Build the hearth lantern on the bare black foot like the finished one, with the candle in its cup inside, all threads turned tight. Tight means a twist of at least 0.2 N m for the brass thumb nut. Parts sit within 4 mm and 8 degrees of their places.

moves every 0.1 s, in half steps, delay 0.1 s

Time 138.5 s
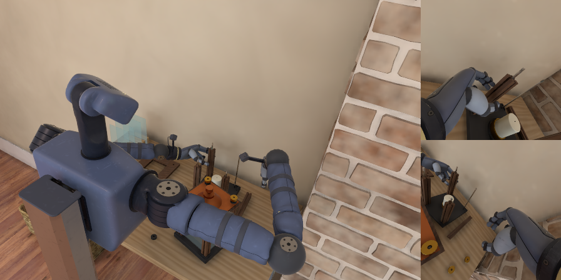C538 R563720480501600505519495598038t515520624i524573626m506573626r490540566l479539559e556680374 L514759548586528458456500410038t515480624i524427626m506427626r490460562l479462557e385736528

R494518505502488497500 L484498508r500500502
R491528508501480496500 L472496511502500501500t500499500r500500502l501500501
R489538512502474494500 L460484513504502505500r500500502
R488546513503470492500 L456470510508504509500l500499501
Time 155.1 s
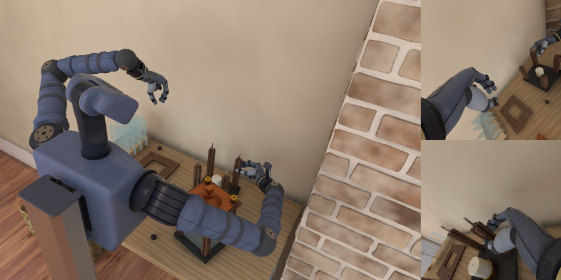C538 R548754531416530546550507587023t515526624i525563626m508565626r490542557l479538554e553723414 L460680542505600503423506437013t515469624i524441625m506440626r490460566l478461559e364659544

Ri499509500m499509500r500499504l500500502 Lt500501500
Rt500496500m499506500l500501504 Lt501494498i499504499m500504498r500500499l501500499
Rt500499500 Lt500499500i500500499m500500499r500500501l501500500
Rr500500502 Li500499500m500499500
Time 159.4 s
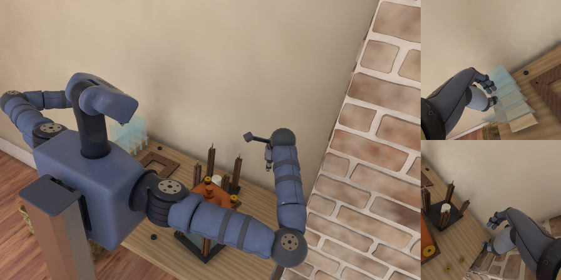C538 R563700480501600505519495598038t515521624i524573626m506574626r490540566l479539559e558680378 L412745591505599509453510412011t515466624i524441625m506441625r490460566l479461560e328685527

L500526500
L501520498
L498514499
hold
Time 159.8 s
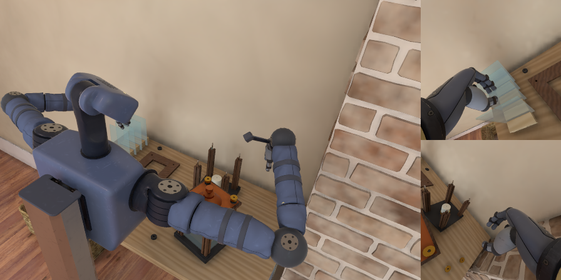C538 R563700480501600505519495598038t515521624i524573626m506574626r490540566l479539559e558680378 L412749591505599508453510412011t515466624i524441625m506441625r490460566l479461560e328686527

L500502500
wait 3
Lt500495500i500505500m500505500
hold
Lt500495500i500505500m500505500
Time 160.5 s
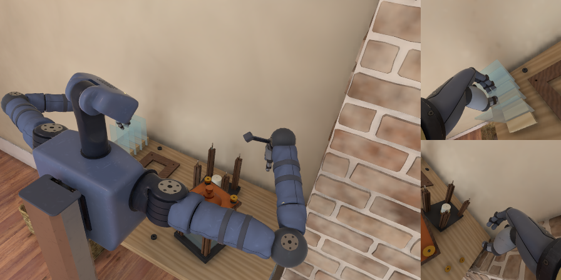C538 R563700480501600505519495598038t515521624i524573626m506574626r490540566l479539559e558680378 L412749591505599508453510412006t515464624i524443626m506443625r490460566l479461560e328686527

Lt500495500i500505500m500505500
L500494500t500497500i500505500
L500486500t501488496i499505498m499505497r500500498l500500499
L500476500t503476489i497510495m499510493r500500497l500500497
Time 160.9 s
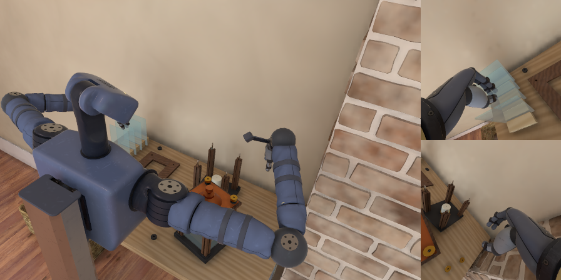C538 R563700480501600505519495598038t515521624i524573626m506574626r490540566l479539559e558680378 L412749591505599508453510412000t515462625i524447626m507447626r490460566l479461560e328686527

L498464499t504467482i496514492m498514490l501500497
L498456499t504469483r500500497
L500454500t504469484i496516492m497516491r500500497l501499498
L500462500i496516493l501500498
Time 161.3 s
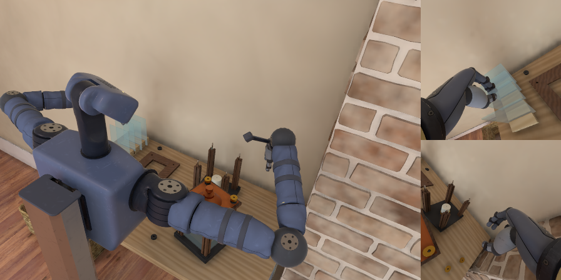C538 R563700480501600505519495598038t515521624i524573626m506574626r490540566l479539559e558680378 L411742591506599509453510412000t516459624i524447625m509447625r490460563l479461557e327685526

L500470500r500500497l500500498
L500482500m498515492l500500498
L501492498
Lr500499497l500499498
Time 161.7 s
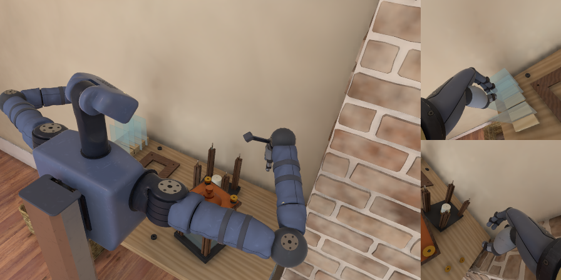C538 R563700480501600505519495598038t515521624i524573626m506574626r490540566l479539559e558680378 L411736591505599508453510412000t515459624i524447625m506447625r490460560l479460554e327684526

hold
hold
Ll502502502
hold
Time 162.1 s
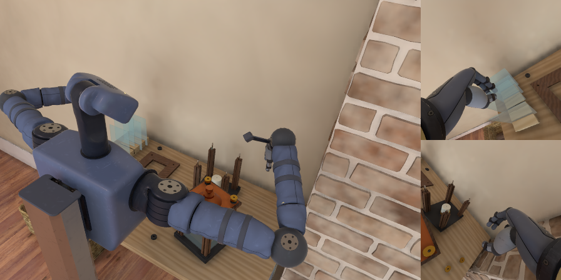C538 R563700480501600505519495598038t515521624i524573626m506574626r490540566l479539559e558680378 L412736591505599508453510412000t515459624i524447625m504448625r490459557l479459552e327684526

hold
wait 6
L508494496500504500500
L518488489500510500500
L537480477500518500500
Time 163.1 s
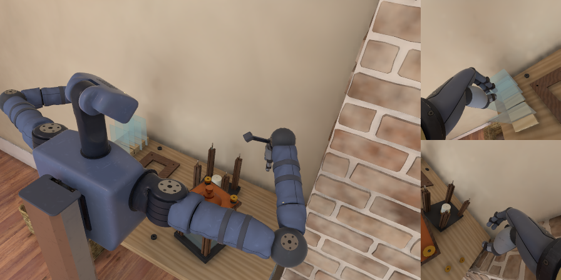C538 R563700480501600505519495598038t515521624i524573626m506574626r490540566l479539559e558680378 L413735590506599508450510414000t515459624i524447625m504448625r490459558l480461554e327683526

L554474468500524500500e515492516
L567466460500530500500e522490521
L575462456498536499500e527490525
L579460454498538499500e531490528
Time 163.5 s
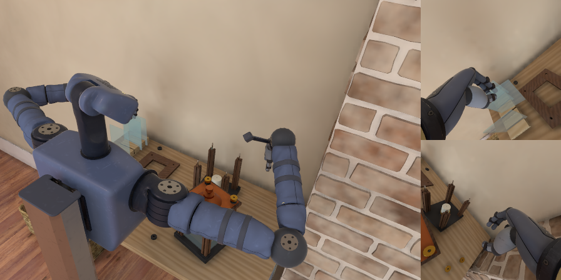C538 R563700480501600505519495598038t515521624i524573626m506574626r490540566l479539559e558680379 L427728581508600506432510427000t515459624i524447625m504448625r490459558l480461554e332682531

L579460454500536500500
L577460453500536500500
L576460454498538499500
L578460455498538499500
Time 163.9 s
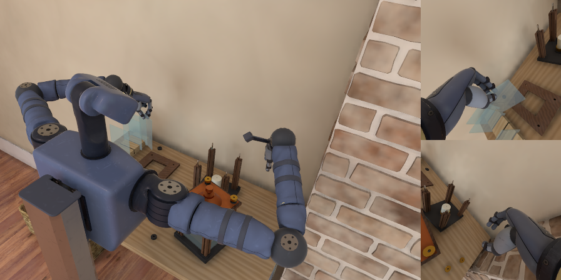C538 R563700480501600505519495598038t515521624i524573626m506574626r490540566l479539559e558680379 L442721572509600504416510446000t515459624i524447625m504448625r490459558l480461554e339680536

L579462454498536499500
L579462454500536497500e563484529
L579460454500536497500e563480526
L577460453500536500500
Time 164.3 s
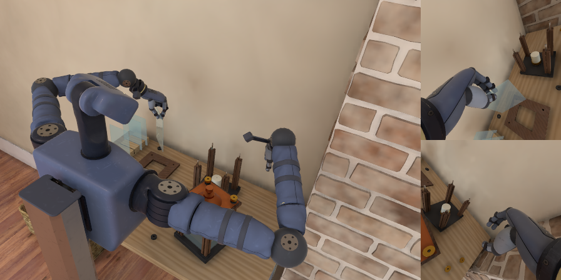C538 R563700480501600505519495598038t515521624i524573626m506574626r490540566l479539559e558680379 L460712562510599501405510471000t515459624i524447625m504448625r490459558l480461554e351678542

L577460453500538500500
L579460454498538499500
L578462455498536499500
L578462455500536497500
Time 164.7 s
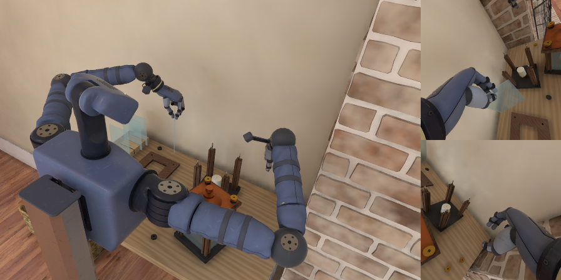C538 R563700480501600505519495598038t515521624i524573626m506574626r490540566l479539559e558680379 L477704552510599497401510499000t515459624i524447625m504448625r490459558l480461554e368675548

L579460454500536497500e591482505
L577460453500536500500
L577460453500536500500
L575466456498534499500
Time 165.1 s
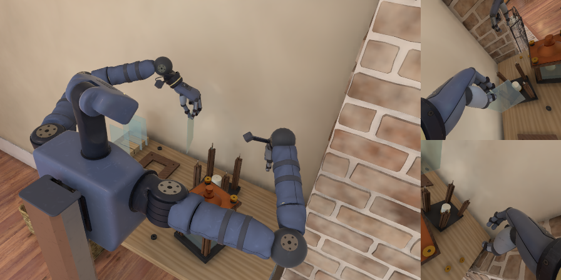C538 R563700480501600505519495598038t515521624i524573626m506574626r490540566l479539559e558680379 L496694540509599494405511530000t515459624i524447625m504448625r490459558l480461554e394671548

L570476460500532497500
L554496468501526498500
L537516477500518500500
L517530490500508500500e521512495
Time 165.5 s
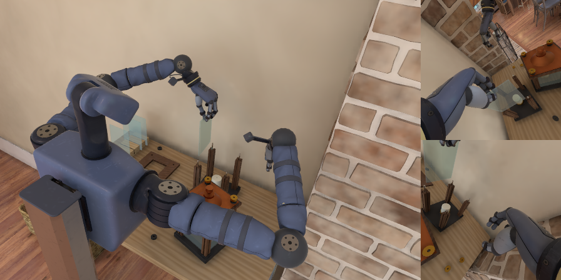C538 R564700480501600505519495598038t515521624i524573626m506574626r490540566l479539559e558680379 L509693533508599492413511548000t515459624i524447625m504448625r490459558l480461554e410672545

L504536498e499514502
L497530500e495514504
L498520499e493512502
L500512500
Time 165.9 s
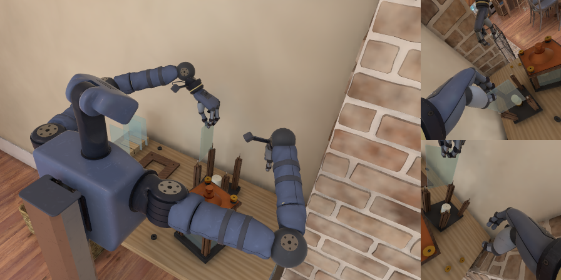C538 R563700480501600505519495598038t515521624i524573626m506574626r490540566l479539559e558680379 L509699533508599492413511549000t515459624i524447625m504448625r490459558l480461554e410674545

L500506500
L498502499500502500500
hold
hold
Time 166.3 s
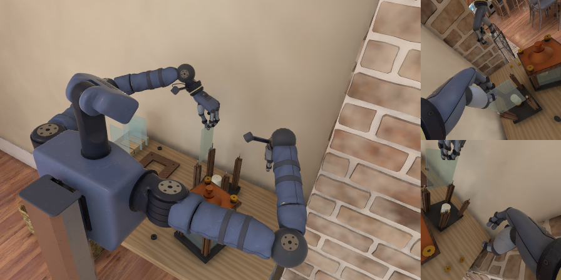C538 R563700480501600505519495598038t515521624i524573626m506574626r490540566l479539559e558680378 L509701532508599492414511550000t515459624i524447625m504448625r490459558l480461554e410676545

L500498500
L500498500
hold
hold
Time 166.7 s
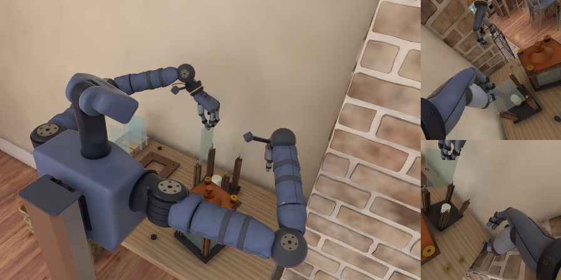C538 R563700480501600505519495598038t515521624i524573626m506574626r490540566l479539559e558680378 L509701533508599492414511550000t515459624i524447625m504448625r490459558l480461554e410676545

hold
L498500499
L498502499500498500500
L498504499
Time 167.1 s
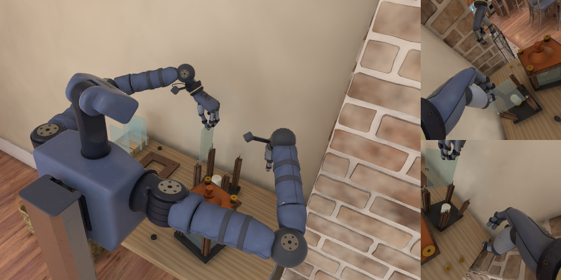C538 R563700480501600505519495598038t515521624i524573626m506574626r490540566l479539559e558680378 L509701532508599492414511549000t515459624i524447625m504448625r490459558l480461554e410676545

L498504499
hold
L500500500
L500500500
hold
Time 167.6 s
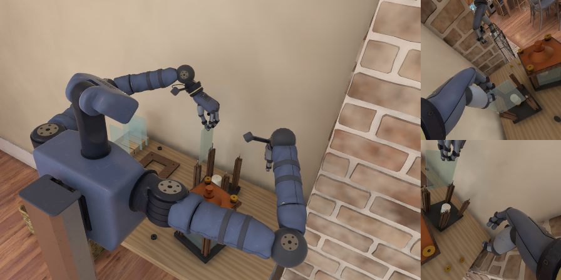C538 R563700480501600505519495598038t515521624i524573626m506574626r490540566l479539559e558680378 L509702533508599492413511549000t515459624i524447625m504448625r490459558l480461554e409676545

hold
hold
hold
hold
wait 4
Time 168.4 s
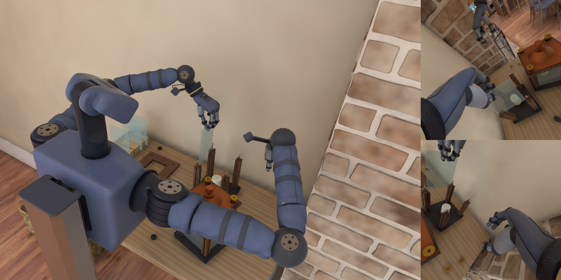C538 R563700480501600505519495598038t515521624i524573626m506574626r490540566l479539559e558680378 L509702532508599492413511549000t515459624i524447625m504448625r490459558l480461554e409676545

hold
L498500499
hold
L497502500
L497502500
L498502499
L498502499
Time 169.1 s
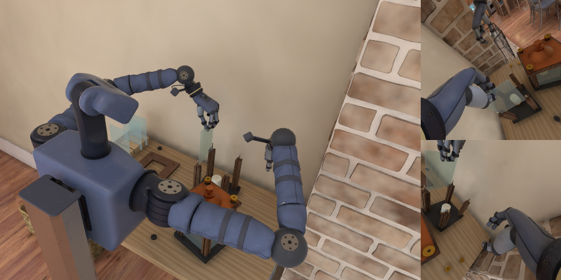C538 R563700480501600505519495598038t515521624i524573626m506574626r490540566l479539559e558680378 L509702532508599492413511549000t515459624i524447625m504448625r490459558l480461554e409677546

L500504500
hold
L500502500
L498500499
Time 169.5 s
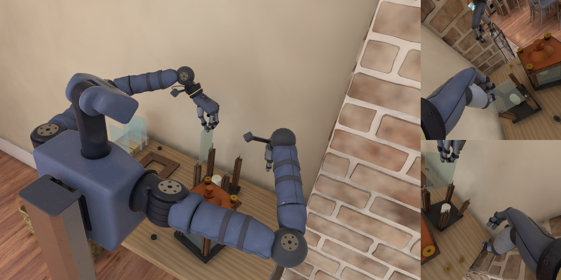C538 R563700480501600505519495598038t515521624i524573626m506574626r490540566l479539559e558680378 L509703532508599492413511549000t515459624i524447625m504448625r490459558l480461554e409677546

hold
hold
hold
hold
L500504500
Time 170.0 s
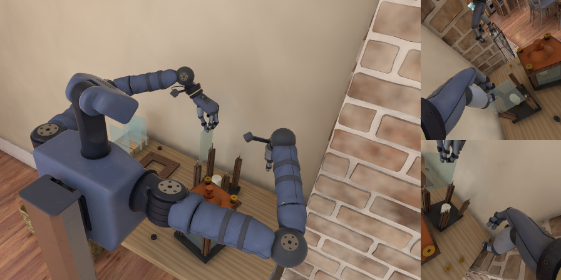C538 R563700480501600505519495598038t515521624i524573626m506574626r490540566l479539559e558680378 L509703532508599492413511549000t515459624i524447625m504448625r490459558l480461554e409677546

L500510500
L499518502
L499524502
L500536500
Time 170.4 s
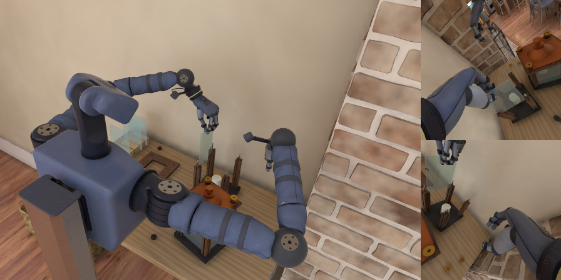C538 R563700480501600505519495598038t515521624i524573626m506574626r490540566l479539559e558680378 L509707533508599492413511549000t515459624i524447625m504448625r490459558l480461554e409679546

L500546500
L500558500e492526501
L500564500e494526501
L498568499
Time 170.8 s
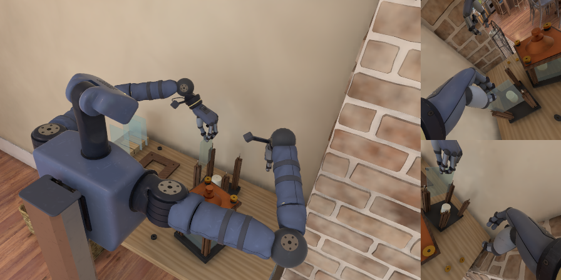C538 R563700480501600505519495598038t515521624i524573626m506574626r490540566l479539559e558680379 L509720533508599492413511549000t515459624i524447625m504448625r490459558l480461554e408685546

L497568500
L497568500
L500566500
L500562500
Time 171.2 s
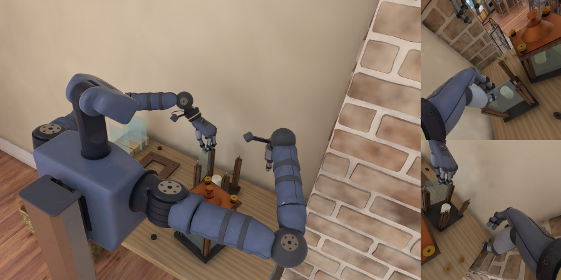C538 R563700480501600505519495598038t515521624i524573626m506574626r490540566l479539559e558680379 L509735533508599492413511549000t515459624i524447625m504448625r490459558l480461554e407694545

L500556500e501524496
L500540500
L498526499
L498514499
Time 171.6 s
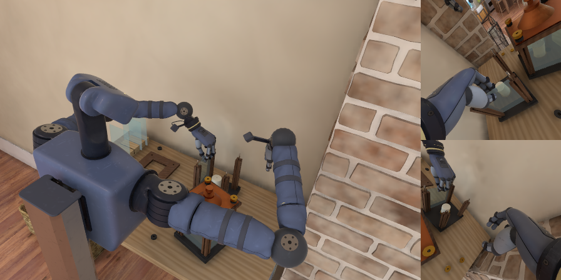C538 R563700480501600505519495598038t515521624i524573626m506574626r490540566l479539559e558680379 L509744533508599492413511549000t515459624i524447625m504448625r490459558l480461554e407698544

L498508499
hold
L500500500
hold
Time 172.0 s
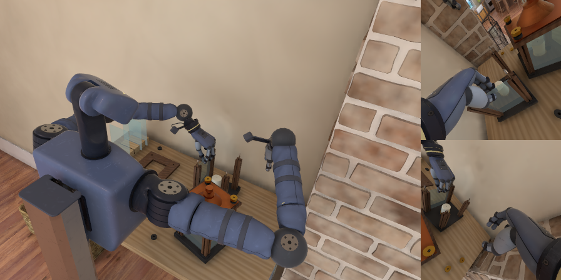C538 R563700480501600505519495598038t515521624i524573626m506574626r490540566l479539559e558680379 L509745533508599492413511549000t515459624i524447625m504448625r490459558l480461554e407699544

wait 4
Lt502483494i498508497m500508496l500501500
Lt499500500i500501500m500501500l500500501
Lt500501500i500498500m500498500l500499500
Lt500502500i500497500m500497500l500499500
Lt500503499i500496499m500496499
Lt501507500i500492500m500493500r500500502l500500501
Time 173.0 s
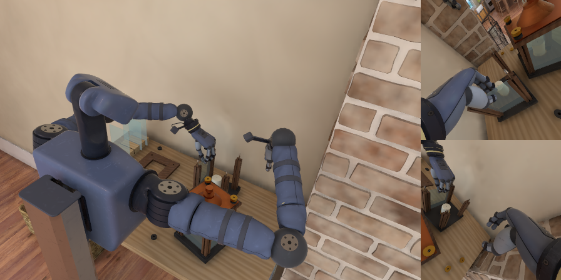C538 R563700480501600505519495598038t515521624i524573626m506574626r490540566l479539559e558680379 L509745533508599492413511549002t514462624i524444626m504445625r490459557l479461554e407699544

Lm501493500r500500504l500500503
Lm502495500r500501503l500500503
Lt500502500l500500503
Lm501499500r500500502
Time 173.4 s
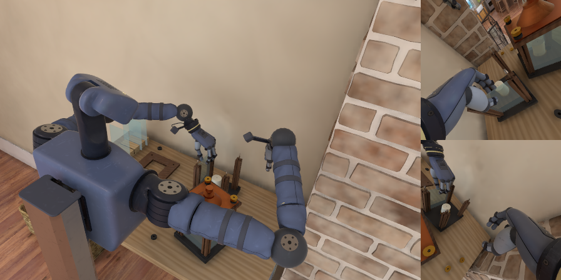C538 R563700480501600505519495598038t515521624i524573626m506574626r490540566l479539559e558680379 L509745533508599492413511549015t515468624i524437626m505438625r490459561l479461556e407699544

L500498500r500500502l501500502
L500492500
L498476499500498500500r500500502
L497458500500494500500r500500502l500500501
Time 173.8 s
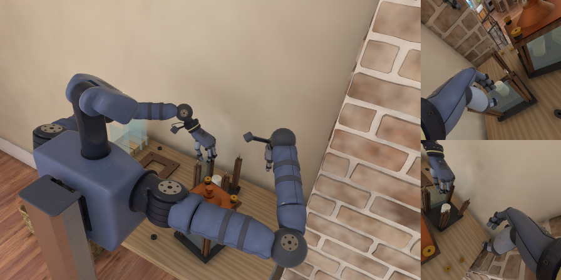C538 R563700480501600505519495598038t515521624i524573626m506574626r490540566l479539559e558680379 L509744532508599492413511549017t515469624i524437626m506438625r491460563l479461559e407698544

L489446504500486500500
L477442511499476502500r499500502e464458515
L457452521499468502500e444456518
L435470531500466503500r500500501e421468516
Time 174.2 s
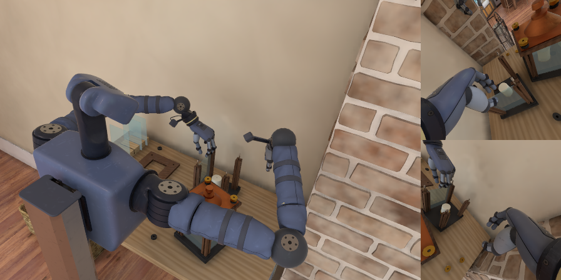C538 R563700480501600505519495598038t515521624i524573626m506574626r490540566l479539559e558680379 L507734534509599493409511539017t515469624i524437626m506438625r490460565l479461560e402692547

L417486538500464503500e404478511
L409494542499462502500e399482505
L406498543499462502500e397482498
L408500544500464503500
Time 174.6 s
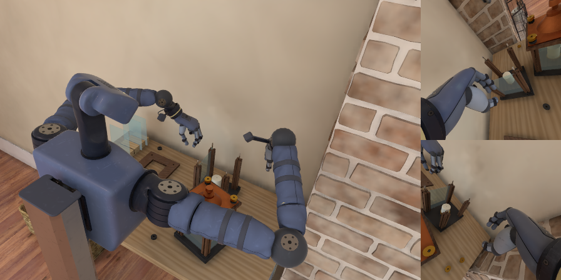C538 R563700480501600505519495598038t515521624i524573626m506574626r490540566l479539559e558680378 L487730543509599495401510509017t515469624i524437626m506437625r490460566l479461560e377685549

L408500544500464503500
L408500544500462503500
L408500544500462503500
L408500544499464502500
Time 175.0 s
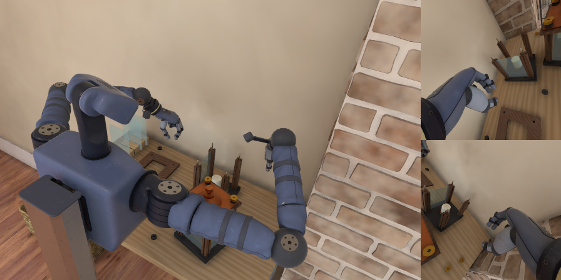C538 R563700480501600505519495598038t515521624i524573626m506574626r490540566l479539559e558680379 L467730553509600498402508481017t515469624i524437626m506437625r490460566l479461560e357684545

L408500544499464502500e422488467
L408500544500462503500
L408500544500462503500
L408500544500464503500
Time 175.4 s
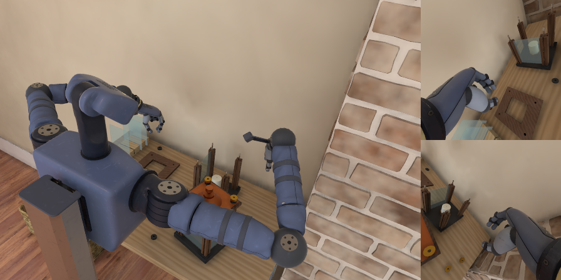C538 R563700480501600505519495598038t515521624i524573626m506574626r490540566l479539559e558681379 L447730563508600501412507454017t515469624i524437626m506437625r490460566l479461560e340682537

L408504544500464503500
L408510544500462503500
L412520542500462503500
L415530541500464503500
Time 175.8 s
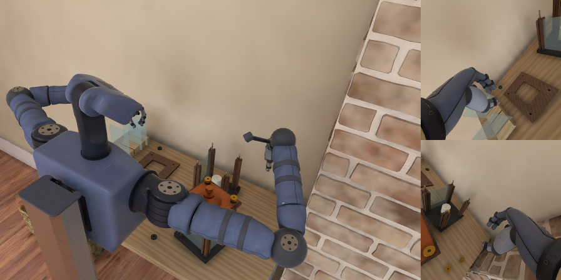C538 R563700480501600505519494598038t515521624i524573626m506574626r490540566l479539559e558681379 L429731571507600503426507434017t515469624i524437626m506437625r490460566l479461560e331683530

L421536539500466503500
L429536535500468503500
L445528527499476502500
L465518517500484500500
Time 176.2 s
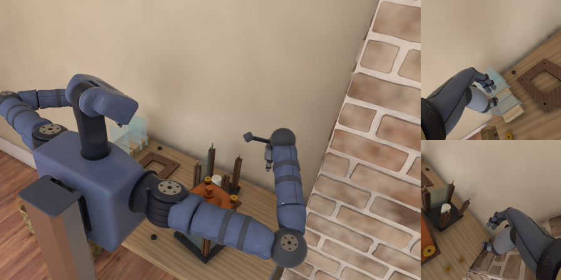C538 R563700480501600505519495598038t515521624i524573626m506574626r490540566l479539559e558681379 L412738580504600504445506417017t515469624i524437626m506437625r490460566l479461560e324683523

L481510509502492501500
hold
hold
hold
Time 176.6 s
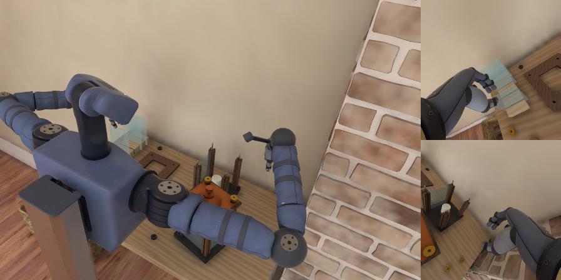C538 R563700480501600505519495598038t515521624i524573626m506574626r490540566l479539559e558681379 L406741582503600504452506413017t515469624i524437626m506437625r490460566l479461560e322684521

hold
L500500500
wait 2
L501506498500498500500
L503512500
L503518500
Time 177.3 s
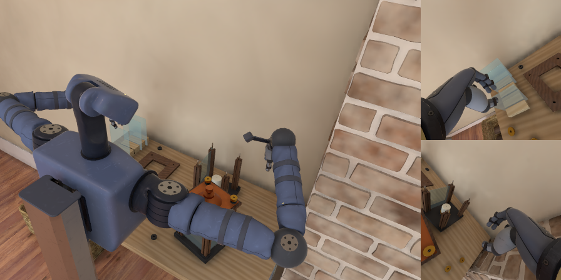C538 R563700480501600505519495598038t515521624i524573626m506574626r490540566l479539559e558681379 L407742582503600505452506412017t515469624i524437626m506437625r490460566l479461560e322684521

L502524501
L500526500
L500524500
L500520500499498502500e502494507
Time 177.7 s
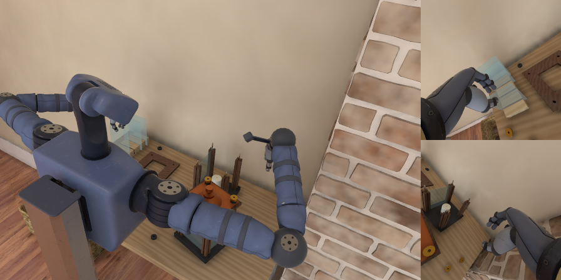C538 R563700480501600505519495598038t515521624i524573626m506574626r490540566l479539559e558681379 L407747582503600504452506412017t515469624i524437626m506437625r490460566l479461560e323685522

L500514500e505498504
Le502502501
hold
hold
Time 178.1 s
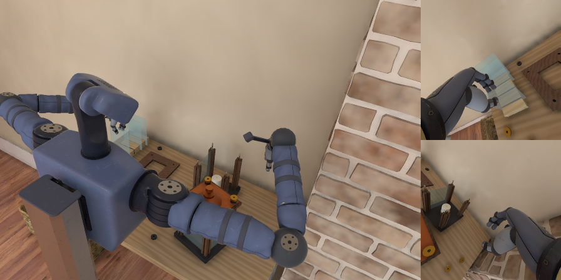C538 R563700480501600505519495598038t515521624i524573626m506574626r490540566l479539559e558680378 L407749582503600504453505412017t515469624i524437626m506437625r490460566l479461560e324685523

hold
Lt500496500i500506499m500504500
hold
Lt500496500i500505500m500504500
Lt500496500i500504500m500504500
Lt500496500i500504500m500504500
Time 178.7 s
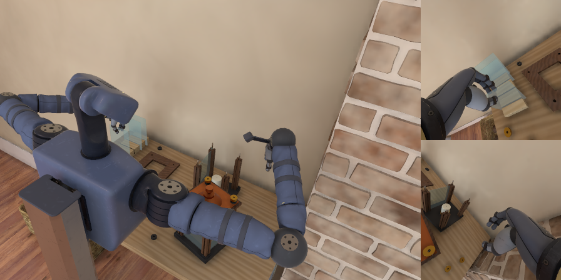C538 R563700480501600505519495598038t515521624i524573626m506574626r490540566l479539559e558680378 L407749582503600504453505412008t515465624i524443625m506442625r490460566l479461560e324685523

Lt500496500i500505500m500504500
Lt500496500i500504500m500504500
Lt500499500i500501500m500504500
Lt500494498i499503499m500502499
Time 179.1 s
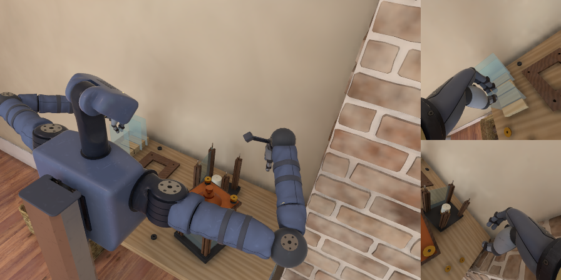C538 R563700480501600505519495598038t515521624i524573626m506574626r490540566l479539559e558680378 L407749582503600504453505412001t515462625i524447626m506446625r490460566l479461560e324685523

Lt502481492i497508496m500507495r500500498l500499498
Lt504470485i496514493m499512492r500500497l501500497
Lt504469484i496516493m499514492
L500494500i496516493r500500497l501499497
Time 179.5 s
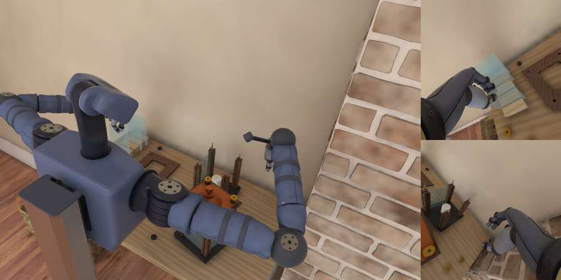C538 R563700480501600505519495598038t515521624i524573626m506574626r490540566l479539559e558680378 L407749582503600504453505412000t515459623i523447625m505447624r490460563l479461558e324685523

L501486498r500500497l501500497
L500474500
L500464500i502517492r500500497l500500498
L498456499
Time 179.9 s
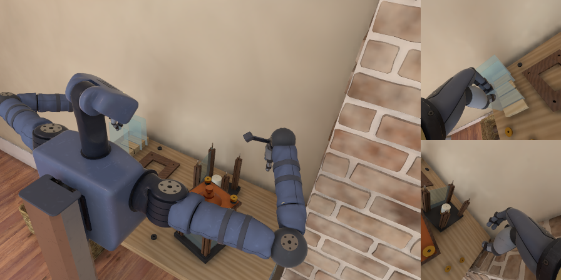C538 R563700480501600505519495598038t515521624i524573626m506574626r490540566l479539559e558680378 L407746582503600504453505412000t513459623i517447625m503447624r491460560l480461555e323684522

L500454500i503517492r499499497l500500498
L500462500
L500470500t505471485i502519491m502511493l500499498
L501482498
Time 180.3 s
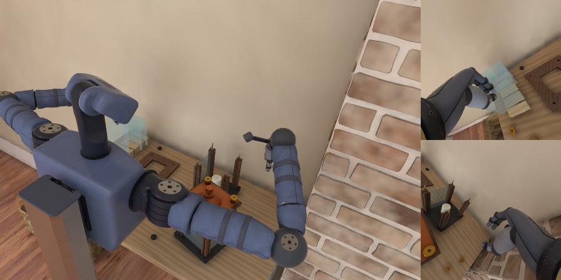C538 R563700480501600505519495598038t515521624i524573626m506574626r490540566l479539559e558680378 L407736582503600504453505412000t515459623i521447625m503448624r490459557l479460552e322683522

L500492500t503471485i499517492r500499499
hold
Lt502471485r500498499l500499499
hold
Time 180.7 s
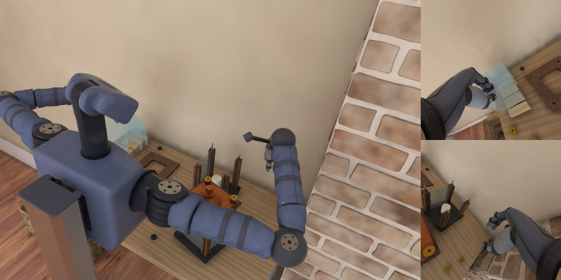C538 R563700480501600505519495598038t515521624i524573626m506574626r490540566l479539559e558680378 L407735582503600504453505412000t514459623i519447625m505448624r490458556l478459551e322682522

Ll501502503
Ll501502503
hold
Ll501501501
